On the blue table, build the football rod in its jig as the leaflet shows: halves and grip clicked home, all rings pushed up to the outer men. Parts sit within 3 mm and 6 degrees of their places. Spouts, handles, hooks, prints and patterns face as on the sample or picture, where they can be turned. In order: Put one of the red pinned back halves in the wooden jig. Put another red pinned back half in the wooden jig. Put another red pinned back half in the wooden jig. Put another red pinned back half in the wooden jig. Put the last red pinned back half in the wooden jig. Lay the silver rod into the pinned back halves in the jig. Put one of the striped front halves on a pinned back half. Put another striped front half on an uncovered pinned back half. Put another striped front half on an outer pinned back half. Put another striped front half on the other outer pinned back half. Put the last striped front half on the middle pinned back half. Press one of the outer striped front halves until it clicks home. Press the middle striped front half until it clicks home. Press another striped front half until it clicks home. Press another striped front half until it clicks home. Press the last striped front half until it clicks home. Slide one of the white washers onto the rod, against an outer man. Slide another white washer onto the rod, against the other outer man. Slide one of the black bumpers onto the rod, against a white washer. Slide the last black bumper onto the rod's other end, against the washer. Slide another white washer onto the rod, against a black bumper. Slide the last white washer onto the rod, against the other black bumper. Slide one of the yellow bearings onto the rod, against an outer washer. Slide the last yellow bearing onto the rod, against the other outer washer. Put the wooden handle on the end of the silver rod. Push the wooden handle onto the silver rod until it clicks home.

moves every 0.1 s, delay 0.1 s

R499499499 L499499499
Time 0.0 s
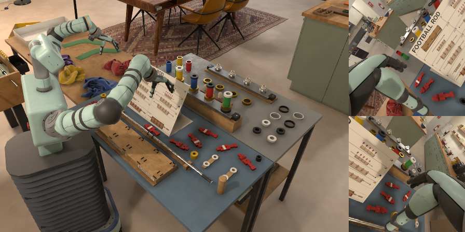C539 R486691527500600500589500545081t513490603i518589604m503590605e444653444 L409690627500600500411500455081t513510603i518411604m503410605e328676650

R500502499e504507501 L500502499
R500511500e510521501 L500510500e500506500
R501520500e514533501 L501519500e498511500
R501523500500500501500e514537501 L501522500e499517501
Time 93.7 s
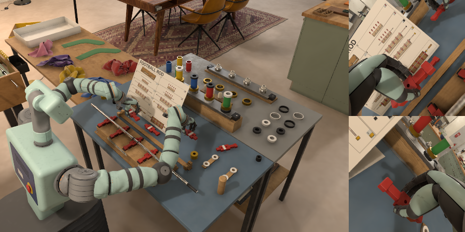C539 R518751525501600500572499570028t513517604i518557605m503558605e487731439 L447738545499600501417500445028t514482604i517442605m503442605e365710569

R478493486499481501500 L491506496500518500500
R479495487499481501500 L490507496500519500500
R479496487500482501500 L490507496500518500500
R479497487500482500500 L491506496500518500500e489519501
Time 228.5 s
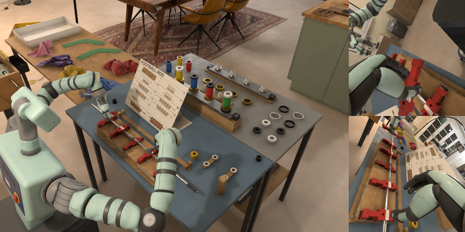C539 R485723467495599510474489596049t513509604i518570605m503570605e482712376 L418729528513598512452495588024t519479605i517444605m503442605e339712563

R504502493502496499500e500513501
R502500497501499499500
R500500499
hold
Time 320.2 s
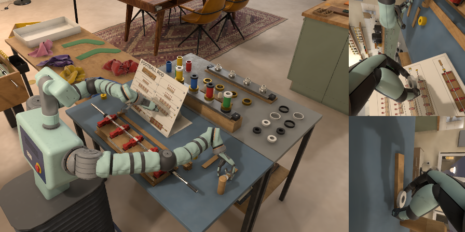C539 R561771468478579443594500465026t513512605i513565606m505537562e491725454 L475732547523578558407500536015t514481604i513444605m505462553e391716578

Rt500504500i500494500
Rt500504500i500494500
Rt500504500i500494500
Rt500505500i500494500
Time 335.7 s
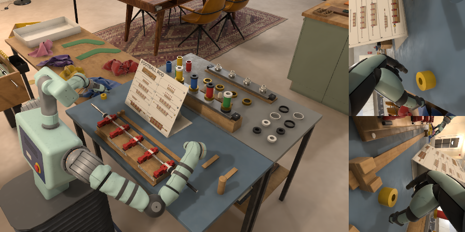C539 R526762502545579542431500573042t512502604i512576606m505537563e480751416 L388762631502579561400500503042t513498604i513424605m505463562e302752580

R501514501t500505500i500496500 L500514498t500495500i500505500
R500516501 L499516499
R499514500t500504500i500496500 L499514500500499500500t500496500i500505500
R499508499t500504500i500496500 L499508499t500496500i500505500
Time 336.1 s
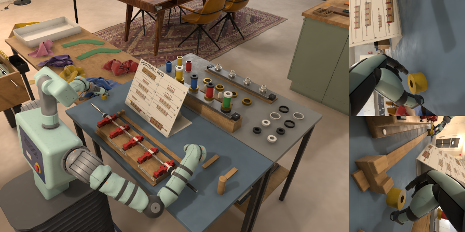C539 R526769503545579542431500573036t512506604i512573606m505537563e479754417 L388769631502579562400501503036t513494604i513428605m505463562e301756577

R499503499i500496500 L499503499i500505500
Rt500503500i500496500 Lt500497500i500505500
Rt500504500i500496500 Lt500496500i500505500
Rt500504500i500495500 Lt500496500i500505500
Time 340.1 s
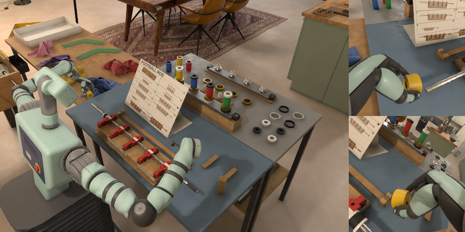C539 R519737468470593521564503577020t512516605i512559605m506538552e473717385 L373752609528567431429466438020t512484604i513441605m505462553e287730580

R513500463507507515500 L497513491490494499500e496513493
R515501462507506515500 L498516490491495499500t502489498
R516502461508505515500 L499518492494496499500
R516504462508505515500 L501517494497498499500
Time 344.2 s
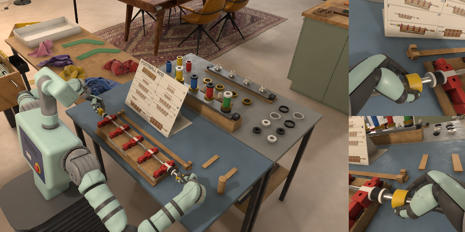C539 R508761461438560550571517568019t512516605i512559605m506538552e460749382 L396762580535557425435457437020t513484604i513441606m505462553e293739581

R491498507 L507499492
R493499505 L504499494
R496499503 L501498497
hold
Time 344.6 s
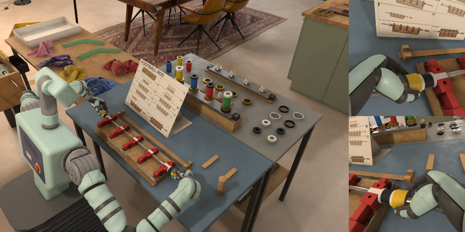C539 R504762465438560550571517568019t511516605i512559605m506538552e459750382 L399762576535557425435458437020t513484604i513441606m505462553e296740583

hold
Rt502509499i501492499 L499499499t501493499i501509498
Rt501503500i501497500 Lt500497500i500503500
Rt500499500i500501500 L499499500t500501500i500499500
Rt500499500i500501500 Lt500501500i500499500
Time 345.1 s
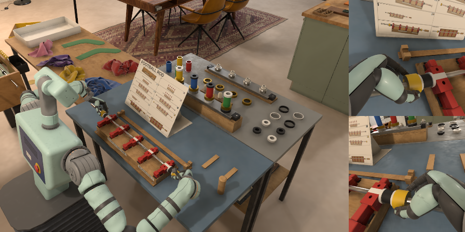C539 R504762465438560551571517568021t511515605i512560605m506538552e459750382 L400762576535557425435458437021t513485604i513440606m505462553e296740583

Rt500498500i500502500 Lt500502500i500498500
Rt500498500i500502500 Lt500502500i500498500
Rt500495500i500506500m500500502 Lt500505500i500493500m500500502
Rt501494500i500508500m500499505 Lt500506500i500491500m500501505
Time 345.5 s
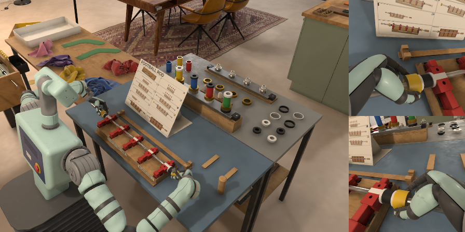C539 R504762465438560550571517568023t511514605i512562605m506538552e459750382 L400762576535557425435458437024t512486604i513438606m505462553e296740583

Rm500498506 Lt500504500m500502506
Rt502498500m500499506 Lm500501506
Rm500500505 Lm500500505
Rm500500502 Lm500500502
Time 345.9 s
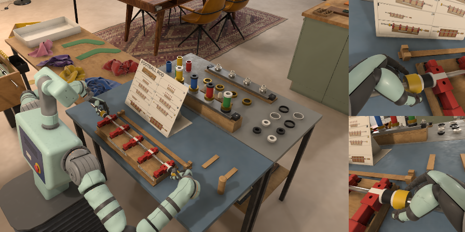C539 R504761465438560551571517568032t512508605i512569605m506536558e459750382 L400762576535557425435458437032t512491604i513430606m505464558e296740583

Rm499500503 Lm500500502
Rm499501503 Lm500500503
Rm499501504
Rm500501504 Lm500499503
Rm500501504 Lm500499503
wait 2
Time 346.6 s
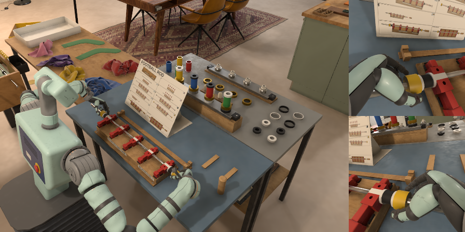C539 R504761465438560550571517568032t513508605i512569605m505537562e459750382 L400762576535557425435458437033t512492604i513430606m505463563e296740583

R503490498 L499490504
R507480496m500500502 L500480510e502492505
R507470496m500499499 L500470512m500500499e505486508
R506465496m500499498 L500465510
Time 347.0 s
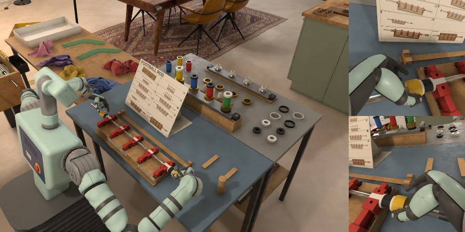C539 R506756464438560550571517568032t513509605i512569605m505537565e461747382 L400756579535557425435457437033t512492604i513430606m505463564e296737584

R503468498 L499467505m500500498
R500475499 L499475501
R499486499 L499486499
hold
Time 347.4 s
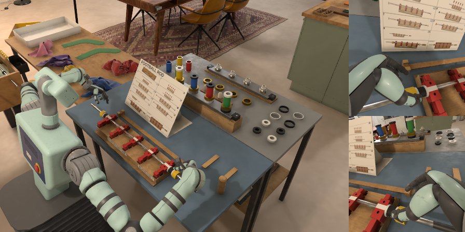C539 R508744463438560550571517568032t513509605i512569605m505536563e464739381 L400744581535557426435458437033t512492604i513430606m505463562e297729587

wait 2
Rt500499500i501502500
Rt500495500i502506500m500501509
Rt500489500i503513500m499512529
Rt500484499i504514499m498532539
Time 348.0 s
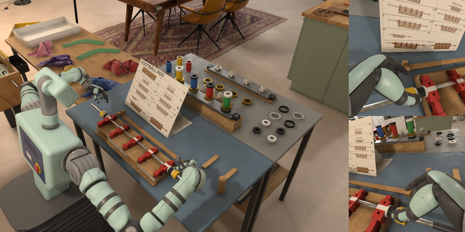C539 R508744463438560550571517568036t513506605i513573606m505536568e465738381 L400744581535557425435458437033t512492604i513430606m505463562e297728587

Rt500485498i504513499m499549532
Rm500538515 L499498500
Ri501504499m500524502
Rm500512500
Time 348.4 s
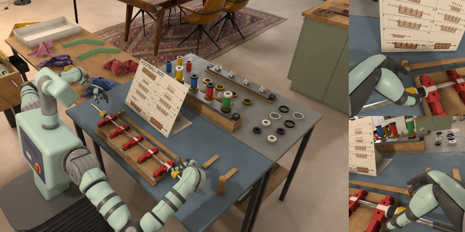C539 R508744463438560550571517568080t512491603i517588604m503578606e465738381 L400744581535557425435457437033t512492604i513430606m505463562e297728587

Rm500507500
B499499500
B497493500
B494483500
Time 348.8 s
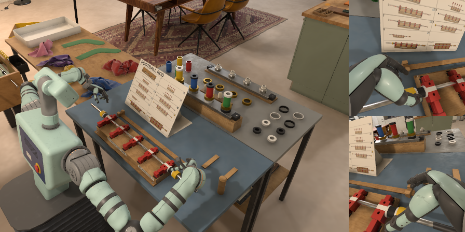C539 R508744463438560550571517568081t512489603i518589604m504589605e465738381 L400744581535557425435457437033t512492604i513430606m505463562e297728587

L500498496501500500500 B491473500
L502497494 B488465500
B485457500
B482450500
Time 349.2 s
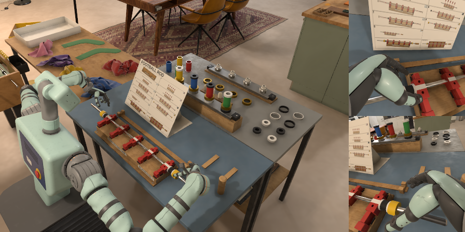C539 R512743453438560550571517568081t512489603i518589604m504590605e469739370 L404744571535557426435458437033t512492604i513430606m505463562e302728576

B480444499
B479441499
B479438500
B478437500
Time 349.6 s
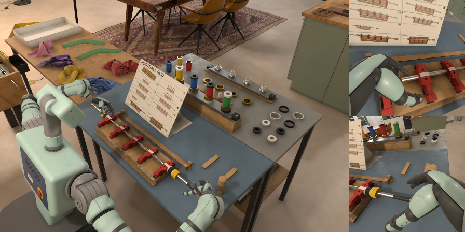C539 R524743426438560551571517568081t512489603i518589604m504590605e482738340 L416744544535557426435458437033t512492604i513430606m505463562e315728547

B478438499
B479440499
B480443500
B482449500
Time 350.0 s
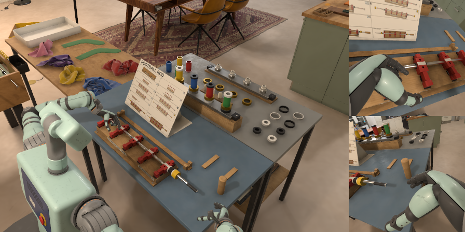C539 R534744402438560551572517568081t512489603i518589604m504590605e491738320 L427744520535557426435458437033t512492604i513430606m505463562e324728527

B484456500
B487463500
B490472500
B493481500
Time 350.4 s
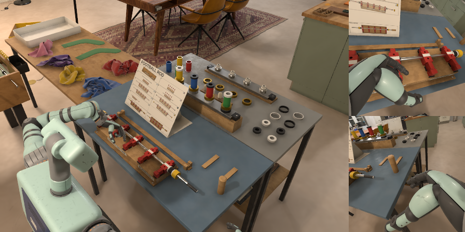C539 R543744382438559551572517568081t512489603i518589604m504590605e499738301 L435744500535557426435458437033t512492604i513430606m505463562e333728507

B497491500
hold
hold
hold
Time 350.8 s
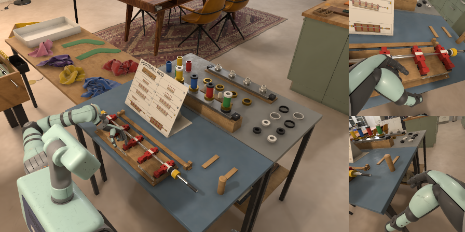C539 R545744378438560551572517568081t512489603i518589604m504590605e502738296 L438744496535557426435458437033t512492604i513430606m505463562e335728502

hold
hold
hold
hold
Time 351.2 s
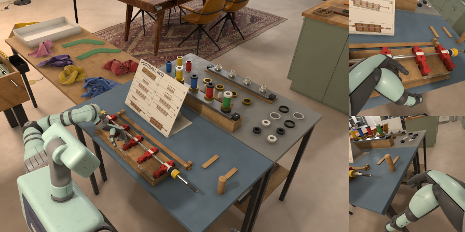C539 R545744378438560551572517568081t512489603i518589604m504590605e502738296 L437744496535557426435458437033t512492604i513430606m505463562e335728502

hold
hold
hold
hold
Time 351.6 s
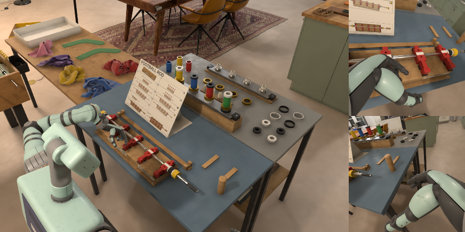C539 R545744378438560551572517568081t512489603i518589604m504590605e502738296 L437744496535557426435458437033t512492604i513430606m505463562e335728502

hold
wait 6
R500498508497500497500t500508502i500493502m500497500
R500498517494501495500t500510502i500487502m500492500
R501497526492502492500i500490501m500488500
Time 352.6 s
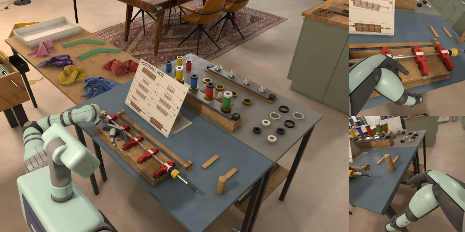C539 R545744379439562550572517568081t512490603i518588604m504589605e502738296 L437744496535557426435458437033t512492604i513430606m505463562e335728502

R502497534489502489500t500506500i500496500m500488500
R502497538488502488500t500504500i500498500m500495500
R502497539488502487500t500503500i500497500m500496500e525474525
R502497538487502487500t500501500i500501500m500499500e525479530
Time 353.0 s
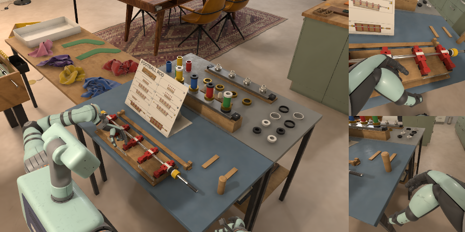C539 R547744393449577540576517563064t513500605i517578606m504576605e511728302 L437744496535557426435458437033t512492604i513430606m505463562e335728502

R502497537487503487500t500505500i500498500m500498500
R502497537488503487500t500501500i500500499
R502497537488502487500t500501500i500499500
R501498538488502487500t500506500i500497500m500497500
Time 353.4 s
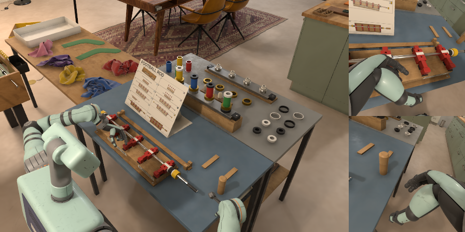C539 R549744409466591524581514557059t513504605i517576606m504575605e521721317 L437744496535557426435458437033t512492604i513430606m505463562e335728502

R501498539487502487500t500501500i500498500m500499500
R501497539487502487500t500505500i500496500m500498500
R502497538488502487500t500498500i500501500m500501500
R502498538488502487500
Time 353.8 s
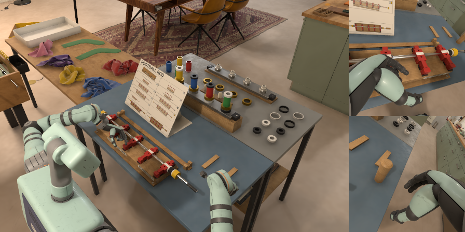C539 R550744426485599506584510553054t513506605i517573605m504573605e529720339 L437744496535557426435458437033t512492604i513430606m505463562e335728502

R501499539487502487500
R501499538488502488500m500501500
R501499534489501489500
R501500526492501491500
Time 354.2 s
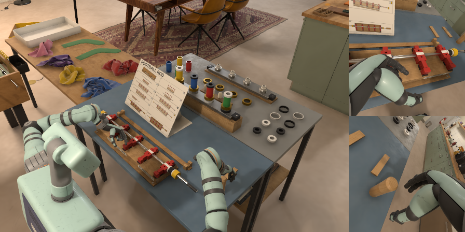C539 R552744442503599487587504549057t513505605i517575606m504574605e530718364 L437744496535557426435458437033t512492604i513430606m505463562e335728502

R500500517495501493500
R500499508497500497500
R500499501499500499500
hold
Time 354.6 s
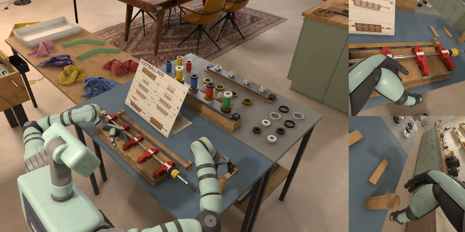C539 R553744451512597477588500547057t513505605i517575606m504574605e527717376 L437744496535557426435458437033t512492604i513430606m505463562e335728502

hold
hold
hold
R500499498
R500499497
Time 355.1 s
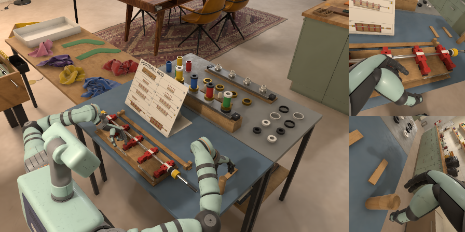C539 R553744451513597477588500547057t513505605i517575606m504574605e527717376 L437744496535557425435458437033t512492604i513430606m505463562e335728502

hold
hold
hold
R500510498t500504500i500496500m500495500
R500521498
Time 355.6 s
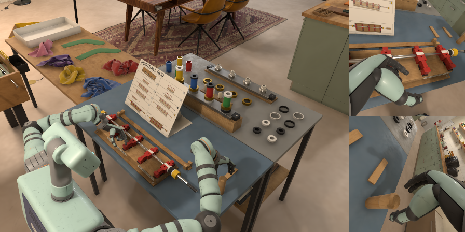C539 R553744451513597477588500547057t513505605i517575606m504574605e527717376 L437744496535557425435458437033t512492604i513430606m505463562e335728502

R500526498i500496500m500495500
R500526498t500504500i500496500m500495500
R499521499i500496500m500495500
R499515499t500504500i500495500m500495500
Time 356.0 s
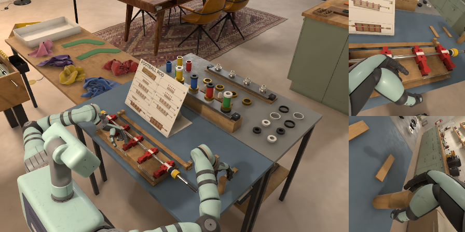C539 R554755450513597477588500547048t513509605i517570606m504569606e527723375 L437744496535557425435458437033t512492604i513430606m505463562e335728502

R499507499t500504500i500495500m500495500
Rt500504500i500495500m500494500
Rt500504500i500494500m500494500
Rt500504500i500494500m500494500
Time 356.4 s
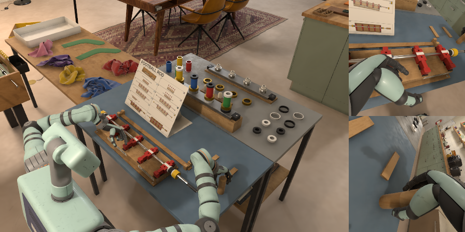C539 R553760451513597477588500547038t513513605i517564606m504562606e527725374 L437744496535557426435458437033t512492604i513430606m505463562e335728502

Rt500505500i500494500m500494500
Rt500505500i500494500m500494500
Rt500502500i500494500m500499500
Rt500500499i500494499
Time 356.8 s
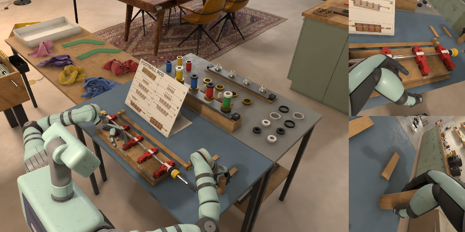C539 R553760451513597477588500547027t513517605i517557606m504556606e527725374 L437744496535557425435458437033t512492604i513430606m505463562e335728502

R500497498501500501500t500507499i500497499m500497499
R499488497502500502500t501513497i500495498m500495498
R498479495503500504500t501511498i500497499m500496499
R498478491507501508500t501511498i500495499
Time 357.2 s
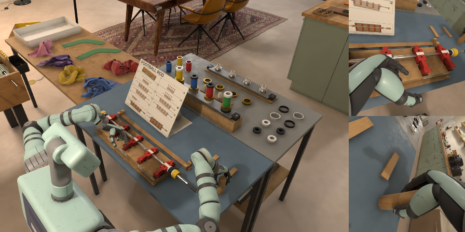C539 R553758450511597478588500547026t513517605i518555605m504555606e527724374 L437744496535557425435458437033t512492604i513430606m505463562e335728502

R497480488510502511500m500495498
R497484487512502513500t500511498i500493498
R497489487512501514500t501513498
R497492487512501514500t501514497i499492498m500494498
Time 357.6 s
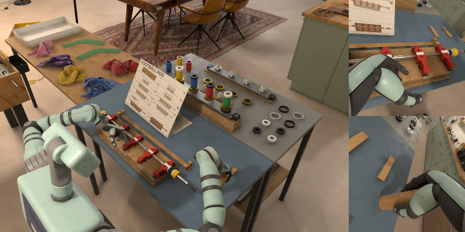C539 R552750447496600492588507546025t513518604i518555605m503555606e529722366 L437744496535557425435458437033t512492604i513430606m505463562e335728502

R497494488512502514500t501515497i499492498
R496496488512502514500
R496497488512502514500
R497498488512502513500e498513480
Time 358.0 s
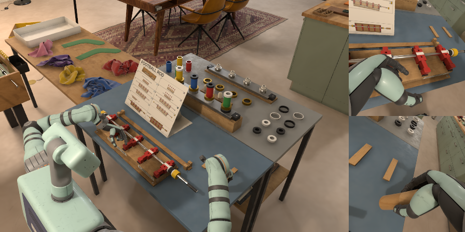C539 R549748442475596511587517546024t513518605i517555605m503555605e530723355 L437744496535557425435458437033t512492604i513430606m505463562e335728502

R497499488512501513500t500510498i500495499m500496499
R496500488512501514500
R496500488511501514500i500494498
R496500489511502513500m501495498
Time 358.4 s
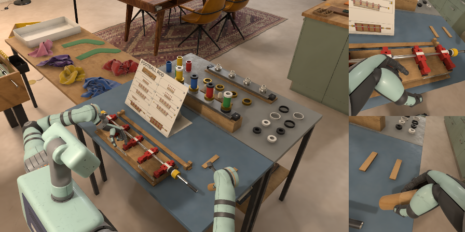C539 R547747438457586528583526549025t513518605i518555606m503556606e529728345 L437744496535557425435458437033t512492604i513430606m505463562e335728502

R496501489512502513500
R496502490512501513500
R496503490511501513500
R496504490510501512500
